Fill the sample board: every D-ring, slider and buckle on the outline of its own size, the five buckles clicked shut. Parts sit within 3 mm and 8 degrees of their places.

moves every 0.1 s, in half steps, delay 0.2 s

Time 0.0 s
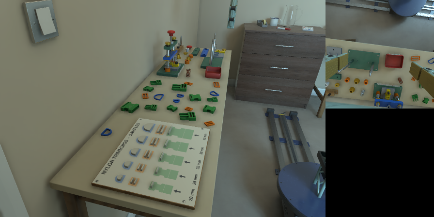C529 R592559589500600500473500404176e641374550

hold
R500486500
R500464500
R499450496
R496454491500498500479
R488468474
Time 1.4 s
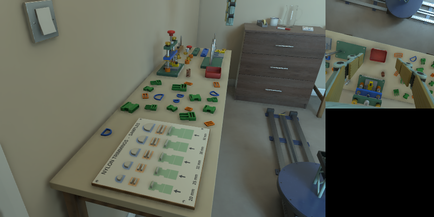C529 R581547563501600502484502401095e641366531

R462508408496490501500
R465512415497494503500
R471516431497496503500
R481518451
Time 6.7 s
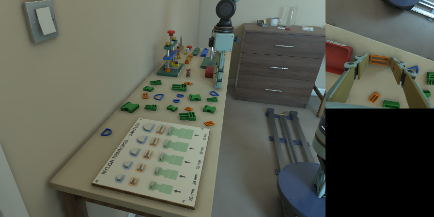C529 R569616533500600500493500400069e627430515

R500502500500500500485
hold
hold
R500500500
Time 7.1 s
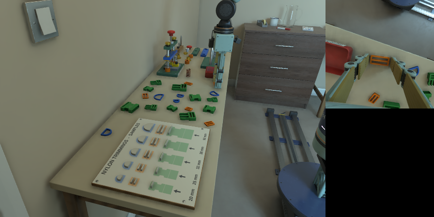C529 R569617533500600500493500400064e626430516

hold
R500500500500500500493
R500500500500500500504
hold
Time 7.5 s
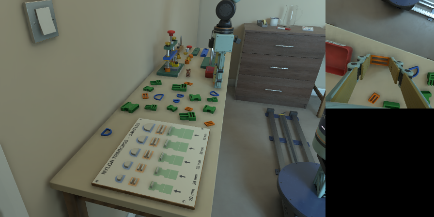C529 R569617533500600500493500400058e626430516

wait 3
R500480500
R500458500
R497450495
R491462486
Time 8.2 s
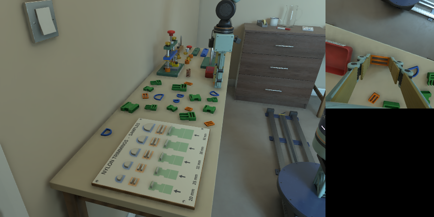C529 R569616533500600500493500400058e627430515

R476474466500502498500
R464482446
R451494425500504500500
R442498410498504500500
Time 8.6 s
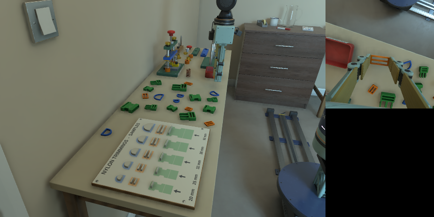C529 R567606530500600500492500400058e632425511

R438500403498504500500
R436500403497506503500
R436500403497506503500
R436502403497506503500
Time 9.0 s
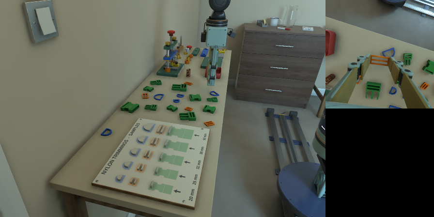C529 R556606512501600502489502401058e626428500

R436502403497504503500
R438500403497504503500
R438500403497506503500
R436500403497506503500
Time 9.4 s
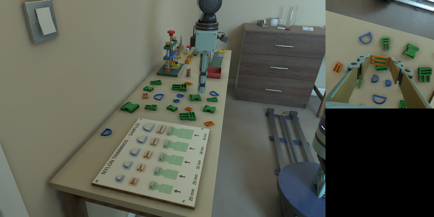C529 R542606492501600502485502401058e619432489

R436502403497506503500
R436502403497506503500
R436502403
R436502403497504503500
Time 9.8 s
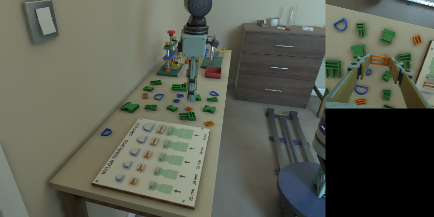C529 R529605471501600502481502402058e612438477

R436500403497506503500
R437500405497506505500
R437506407497504505500
R440510411497504503500
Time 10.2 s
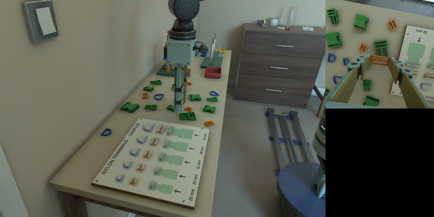C529 R516605451502600501477502403058e605446466

R447516424
R460516439
R473516461497500505500
R483510477
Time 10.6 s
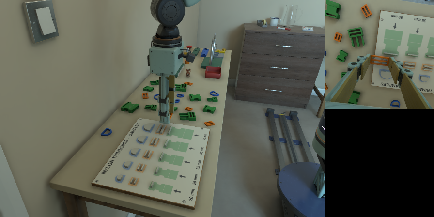C529 R504607432502600502474502404058e598457455

R490506492
R498502498
hold
hold
